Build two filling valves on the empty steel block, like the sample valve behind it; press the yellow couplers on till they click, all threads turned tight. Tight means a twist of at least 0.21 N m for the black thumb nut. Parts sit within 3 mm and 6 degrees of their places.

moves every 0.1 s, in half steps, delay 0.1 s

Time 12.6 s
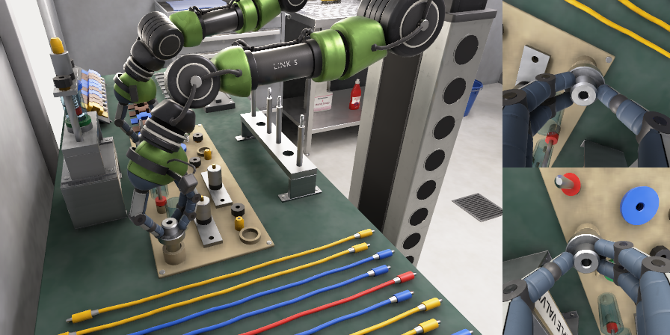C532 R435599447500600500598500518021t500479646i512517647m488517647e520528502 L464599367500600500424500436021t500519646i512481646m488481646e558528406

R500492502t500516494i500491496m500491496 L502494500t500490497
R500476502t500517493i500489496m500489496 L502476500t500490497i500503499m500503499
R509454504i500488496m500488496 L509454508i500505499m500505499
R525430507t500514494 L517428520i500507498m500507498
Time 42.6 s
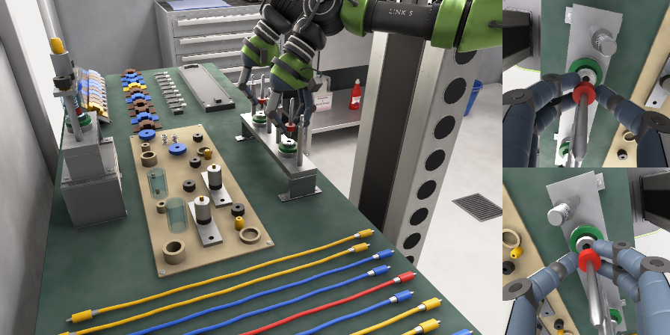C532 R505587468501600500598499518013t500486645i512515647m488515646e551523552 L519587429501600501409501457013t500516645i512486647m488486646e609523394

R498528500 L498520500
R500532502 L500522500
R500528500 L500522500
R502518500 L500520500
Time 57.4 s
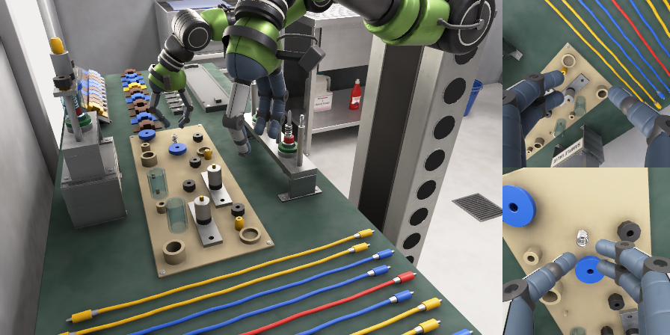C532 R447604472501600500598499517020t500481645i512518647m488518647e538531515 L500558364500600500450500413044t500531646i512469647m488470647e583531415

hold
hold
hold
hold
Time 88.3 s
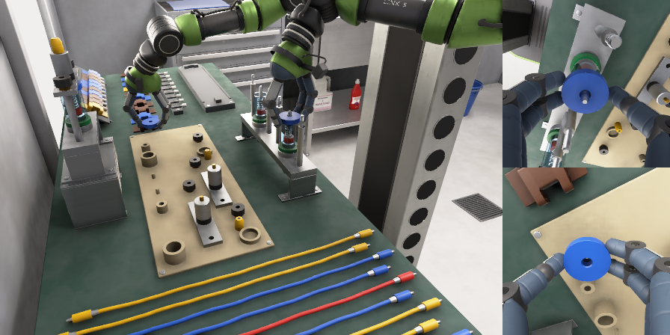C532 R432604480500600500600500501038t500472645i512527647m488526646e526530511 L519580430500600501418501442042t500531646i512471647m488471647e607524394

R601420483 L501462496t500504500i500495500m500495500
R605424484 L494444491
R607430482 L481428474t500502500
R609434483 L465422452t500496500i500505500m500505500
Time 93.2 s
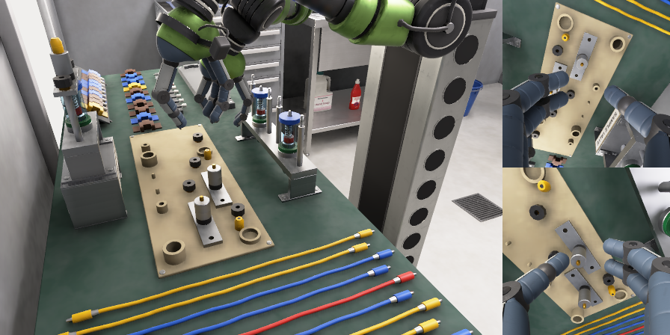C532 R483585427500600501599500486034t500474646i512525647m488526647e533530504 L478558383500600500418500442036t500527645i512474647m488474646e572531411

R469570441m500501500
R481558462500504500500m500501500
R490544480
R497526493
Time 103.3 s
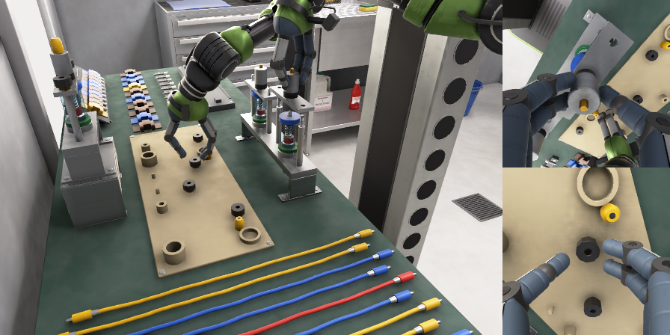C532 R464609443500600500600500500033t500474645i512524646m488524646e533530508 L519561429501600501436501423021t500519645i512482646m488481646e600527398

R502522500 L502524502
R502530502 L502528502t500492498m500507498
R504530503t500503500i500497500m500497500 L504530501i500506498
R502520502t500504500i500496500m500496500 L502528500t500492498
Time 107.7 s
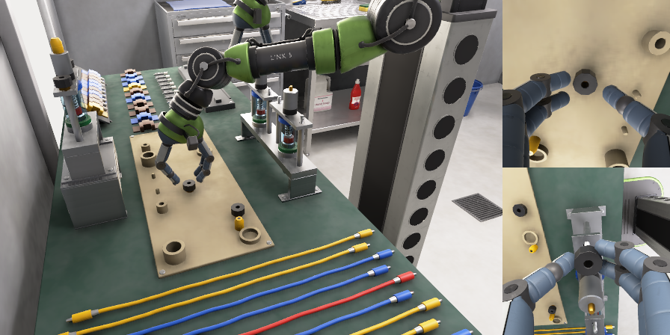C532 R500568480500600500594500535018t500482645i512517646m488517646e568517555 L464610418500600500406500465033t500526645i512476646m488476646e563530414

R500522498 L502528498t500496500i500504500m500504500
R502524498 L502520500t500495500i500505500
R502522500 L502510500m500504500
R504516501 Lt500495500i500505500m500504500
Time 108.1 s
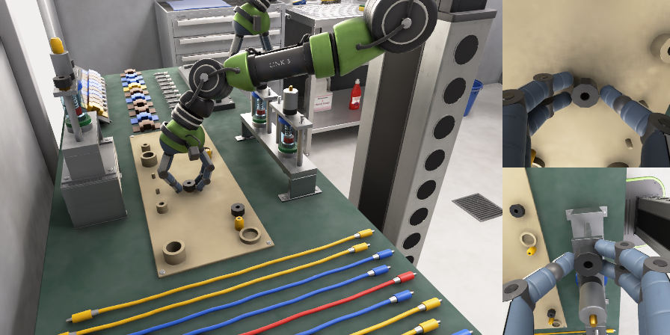C532 R500572480500600500594500535018t500482645i512517646m488517646e567517555 L464615418500600500406500465026t500522645i512479647m488479646e561529414

R502508500 Lt500495500i500505500m500504500
Li500505500m500504500
Lt500501500i500499500m500501500
L502502498t500496499i500503499m500502500
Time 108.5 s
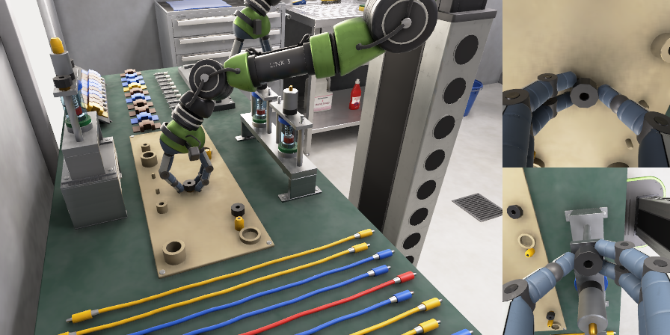C532 R500573480500600500594500535018t500482645i512517646m488517646e568517555 L464615418500600500406500465021t500520646i512482647m488482647e561529414

Lt500493497i500505498m500504498
Lt500490497i500508498m500506498
L502492500t500491497
L504476501
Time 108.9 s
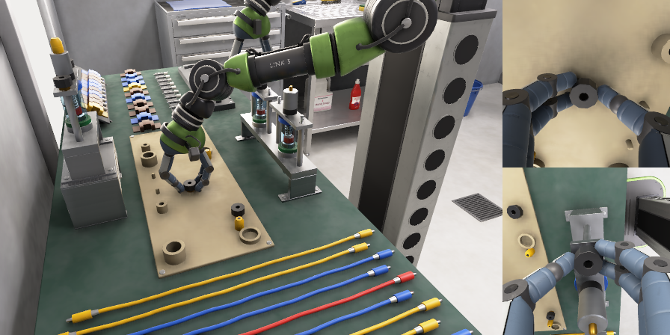C532 R500573480500600500594500535018t500482645i512517646m488517646e568517555 L464615418500600500406500465019t500519645i512482647m488482646e561529414

L511454504i500508497m500506498
L522432511
L539418518
L554408525
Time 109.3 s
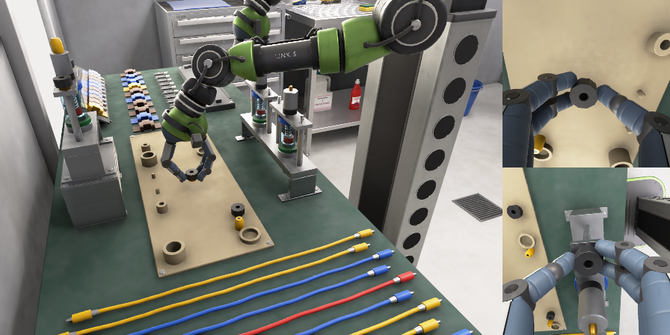C532 R500573480500600500594500535018t500482645i512517646m488517646e568517555 L466606419500600500406500465019t500518645i512482647m488482646e565530414

L567408532
L575410533
L579414536
L582416539
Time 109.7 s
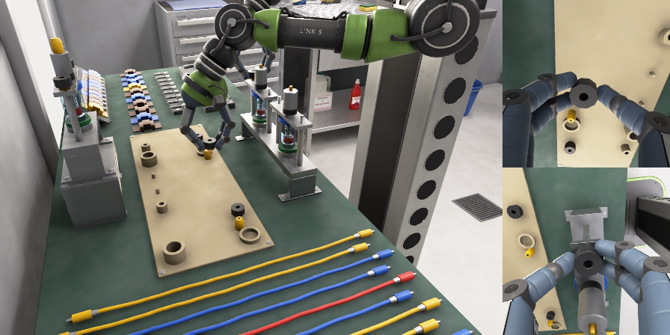C532 R500573480500600500594500535018t500482645i512517646m488517646e568517555 L480588425500600500406500465019t500518645i512482647m488482646e580531412

L584420539
L588424540
Rt500506498i500493498 L590430542
L592434542
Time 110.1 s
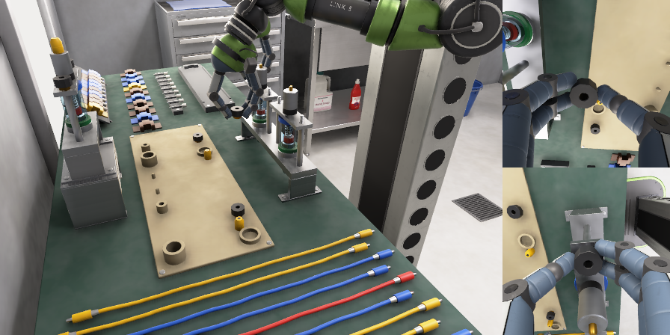C532 R500573480500600500594500535018t500482645i512517646m488517646e568517555 L493576432500600500406500465019t500518645i512482647m488482646e589530408

L592442542
L588454542
L575476535
L552500525
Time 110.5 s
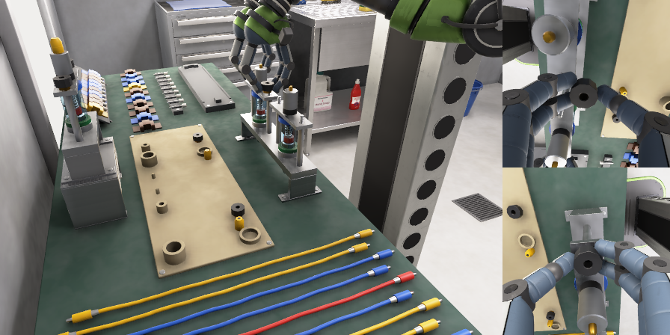C532 R500573480500600500594500535018t500482645i512517646m488517646e568517555 L509566439500600500406500465019t500518645i512482647m488482646e596528401

L530512514
hold
hold
hold
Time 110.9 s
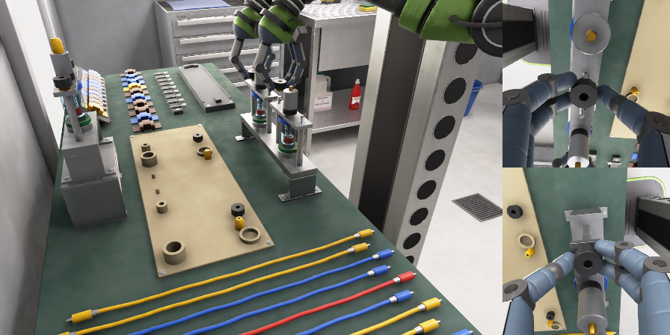C532 R500573480500600500594500535018t500482645i512517646m488517646e568517555 L514567442500600500406500465019t500518645i512482647m488482646e598527397

hold
hold
hold
L500502498
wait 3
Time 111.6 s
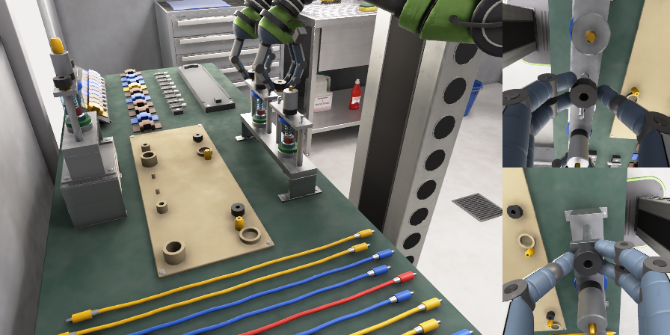C532 R500573480500600500594500535018t500482645i512517646m488517646e568517555 L514567442500600500406500465019t500518645i512482647m488482646e598527397

L500504500
L500510500
L500518500
L500524498
L500526498
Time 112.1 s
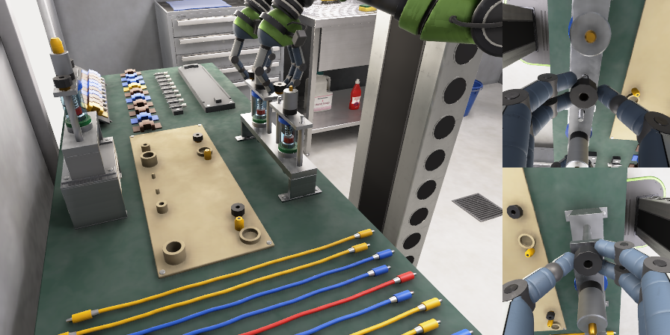C532 R500573480500600500594500535018t500482645i512517646m488517646e568517555 L514569442500600500406500465019t500518645i512482647m488482646e598527397

L502524498
L502516500
hold
hold
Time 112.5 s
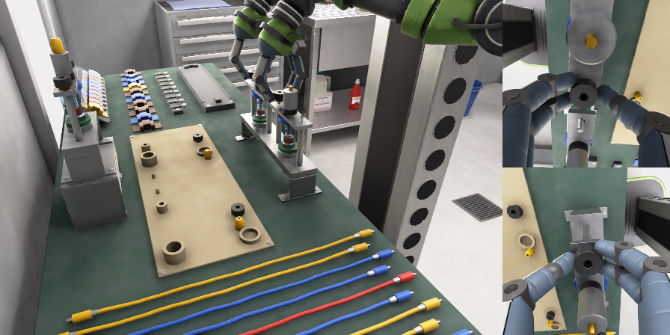C532 R500573480500600500594500535018t500482645i512517646m488517646e568517555 L514573442500600500406500465019t500518645i512482647m488482646e599527396

Rt500505499i500495498m500496499 L500500500t500494498i500506498m500505498
R500498498t500502500i500498500m500499500 L500498500t500498500i500502500m500502500
R500496498t500499500i500501500m500501500 Lt500501500i500499500m500499500
R502494498t500498500i500502500m500502500 L500496500t500502500i500498500m500498500
R504490501t500498500i500503500m500503500 L504492501t500503500i500497500m500497500
R507488505m500502500 L507490505
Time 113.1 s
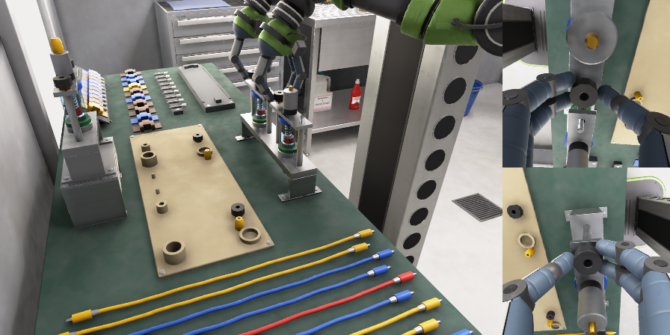C532 R500573480500600500594500535022t500480645i512519647m488518646e568517555 L514573442500600500406500465022t500520645i512481647m488481646e599527396

R509490518 L509492518m500499500
R510496531 L510496531
R517498536t500501499 L517498536
R528500536 L528500532t500498499
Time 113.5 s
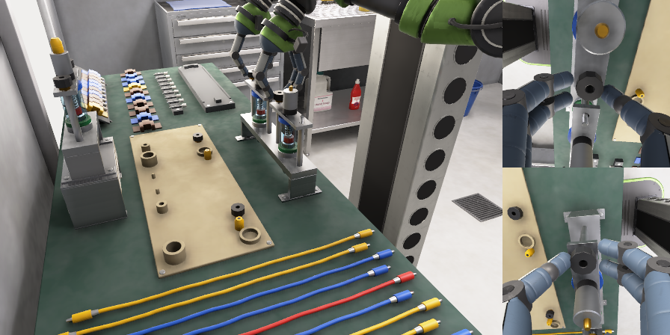C532 R501571482500600500594500535028t500476646i512520647m488520646e570515557 L515572444500600500406500465028t500524646i512479647m488479646e597527396

R538500524t500505498 L539500522
R545500509 L544500507
R545500490t500508498 L543500488t500495499
R538498473t500507498 L538500473500500500500t500495499
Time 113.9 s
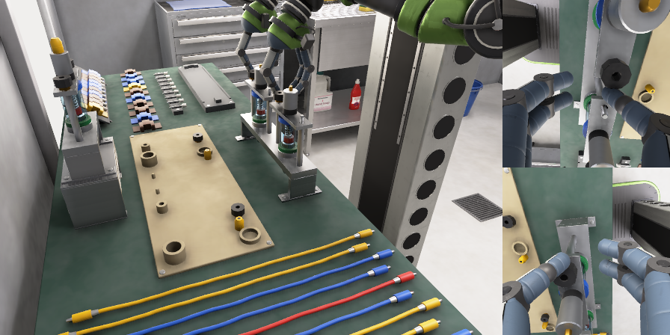C532 R506571488500600500594500534028t500476645i512520647m488520646e571510564 L520572449500600500406500466028t500524646i512479647m488479646e596527393

R522500460 L525500458
R507500453t500500501 L507500453
R490500457t500496502i500501500m500501500 L488500457t500501500
R476500467 L476500467
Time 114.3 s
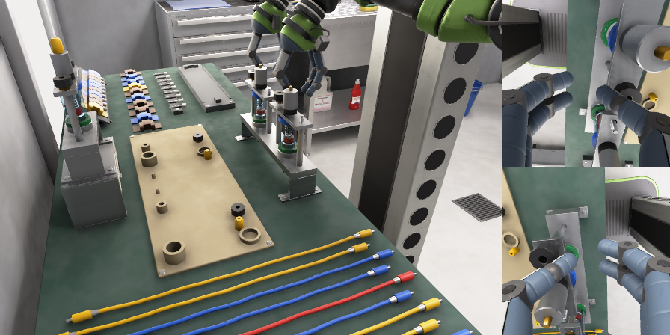C532 R510571481500600500594500535022t500481644i512521647m488520646e558513566 L525571443500600500406500466022t500518644i512479647m488479646e602524388

R465500483t500496501 L465502481t500504501
R460500496m500501500 L460500496t500505501
R461500513 L459500512t500506502
R466500526 L464500526t500506502
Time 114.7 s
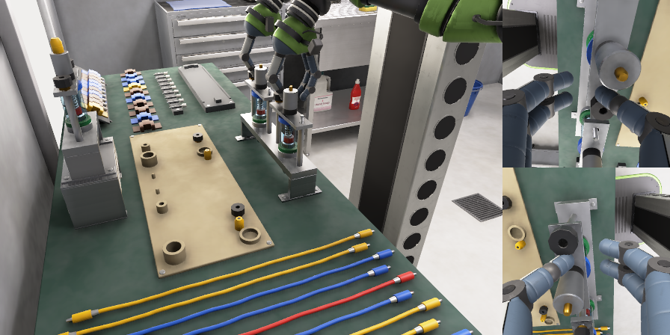C532 R506571478500600500594500535026t500479645i512521647m488521646e561516560 L520572439500600500406500465022t500518644i512479647m488479646e603525392

R478502539t500498500 L475500542t500505501
R493502546 L491500547
R512500545t500501500 L510498545
R526498536 L526498536t500499500
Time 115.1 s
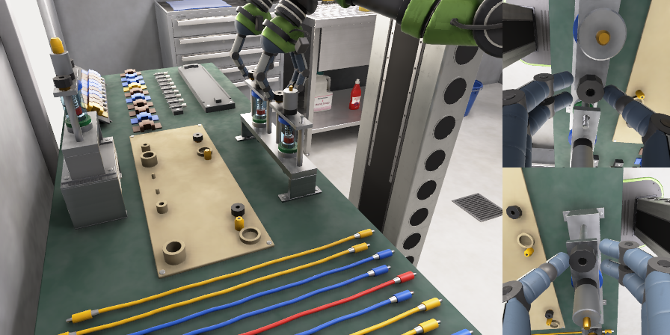C532 R501572482501600500594499535030t500475646i512521647m488522646e570515557 L515572444500600500406500465029t500525646i512479647m488479646e597527396

R539500520t500503500 L537500519t500498500
R544500505t500503500 L542500504t500497500
R541500488t500505499 L542500486
R534500472t500505499 L534500472t500497499
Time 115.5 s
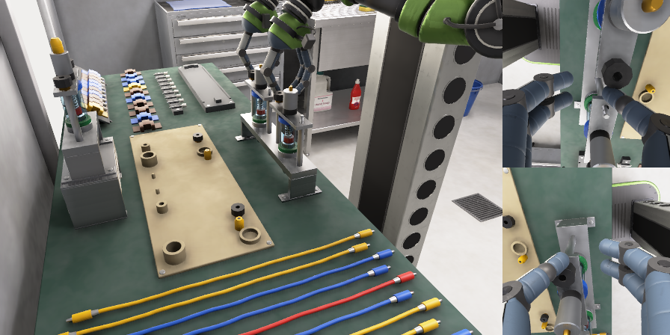C532 R506572488500600500594500534031t500474646i512521647m488522646e571510564 L520572449500600500406500466028t500524646i512479647m488479646e596527393

R523500458t500503499 L522500460t500497499
R510500451 L507502453
R491500453t500498500 L490502455
R475500462t500497501 L475502462t500503501
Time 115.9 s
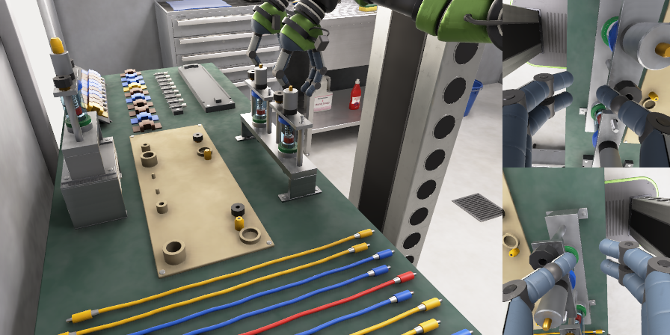C532 R511571482500600500594500535024t500481645i512521647m488522646e558513566 L525572443500600500406500466022t500518644i512479647m488479646e602524388

R463500479t500497501 L463500479t500504501
R458500494t500495501 L458500494t500505502
R461500513t500495501 L458500514t500506502
R466500526t500496501 L464500528
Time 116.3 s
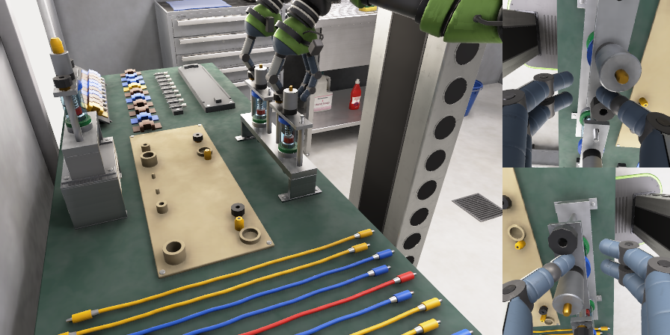C532 R505571477500600500594500535026t500478645i512521647m488522646e563516559 L519572439500600500406500465024t500520645i512479647m488479646e602525393

R479500537 L476500540t500504501
R493502544 L491500545t500501500
R512500543500500502500t500501500 L510498543
R526500536t500502500 L526498534t500498499
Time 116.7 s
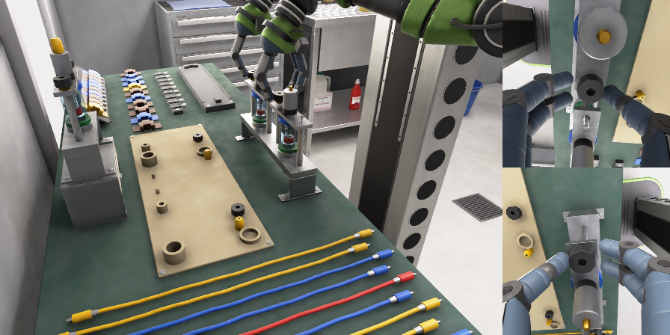C532 R501572483501600500594499535031t500474646i512521647m488522646e570515557 L515572444500600500406500465030t500526646i512479647m488479646e597527396

R537498519t500503499 L537500519t500497499
R542500504t500504499 L542500504t500497499
R541500488t500505499 L541500488t500495499
R536500470t500505499 L536500472
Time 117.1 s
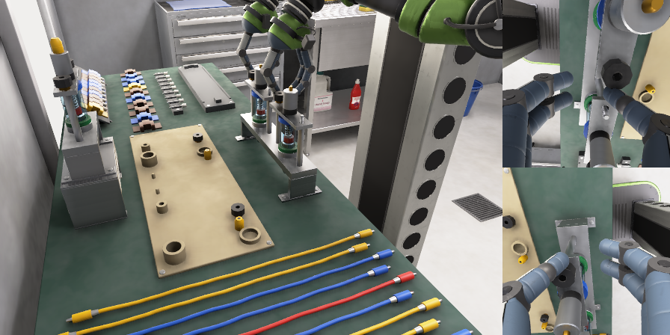C532 R506572488500600500594500535031t500474646i512521647m488522646e571510564 L520572449500600500406500466030t500526646i512479647m488479646e596527393

R525498458t500503499 L522502460t500496499
R510500451 L507502453
R489500453 L491502453t500501500
R475500462t500498501 L475502462t500503501
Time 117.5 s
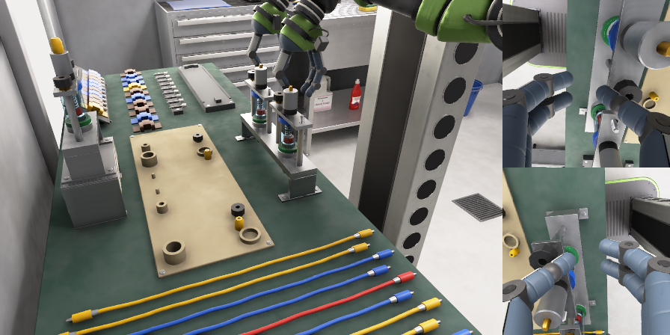C532 R511572482499600500594501535024t500481644i512521647m488522646e558513567 L525572443500600500406500466022t500518644i512479647m488479646e602524388

R463500479t500496501 L464502477t500505502
R458500494t500495501 L458500494
R461500513t500495501 L459500512t500506502
R466500526 L464500528
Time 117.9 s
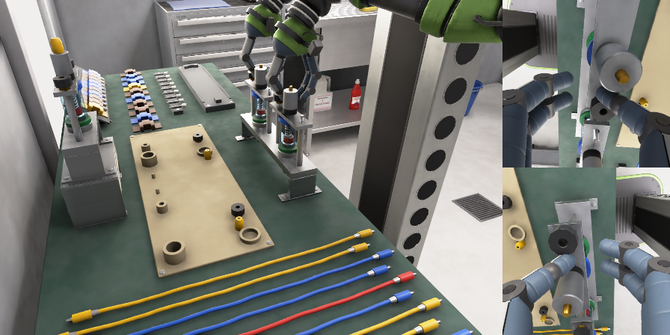C532 R506572477500600500594500535025t500480645i512521647m488522646e561516561 L520572439500600500406500465023t500519645i512479647m488479646e603525392

R478502539t500497501 L476500540t500504501
R493502544 L491498545t500501500
R512500541 L510498543t500499499
R526500534t500501500 L526498534t500498499
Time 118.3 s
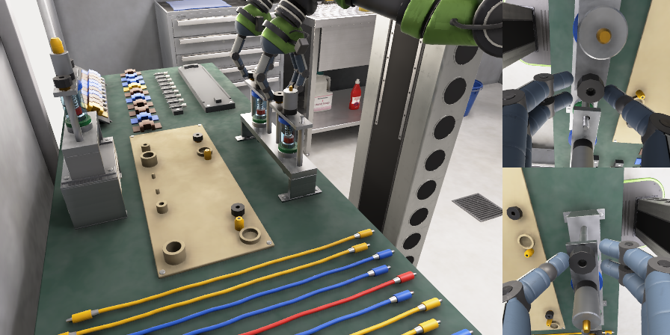C532 R501572484500600500594500535031t500474646i512521647m488522646e572514558 L515572445500600500406500465030t500526646i512479647m488479646e596527396

R537498519t500502500 L537500519
R542500506t500504499 L542500504t500498499
R541500488t500506499 L542500486t500496499
R536500470 L536502470
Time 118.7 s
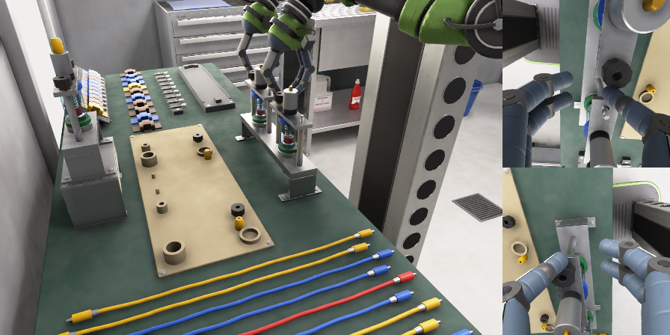C532 R506572488500600500594500535032t500472647i512521647m488522646e571510564 L520572450500600500406500466029t500525645i512479647m488479646e596527393

R525498456t500504499 L525502458t500498500
R510500451 L508502451
R489500453 L489502453
R475502462t500498500 L475502462t500503501
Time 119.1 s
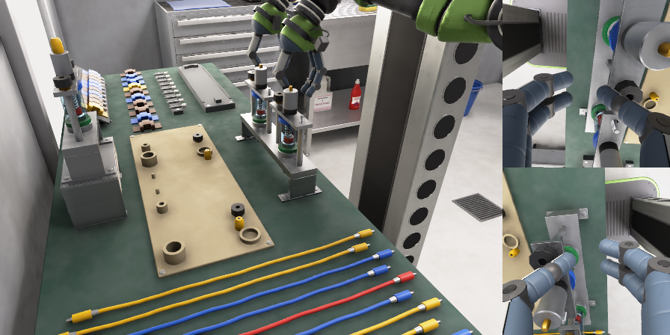C532 R511572483499600500594501535024t500481645i512521647m488522646e559512569 L525572444500600500406500466023t500519644i512479647m488479646e601525388

R463500479t500497501 L463502479t500504502
R458500494t500495501 L456500493t500505502
R459500512t500494502 L457500512t500506502
R465502524t500494502 L463500523
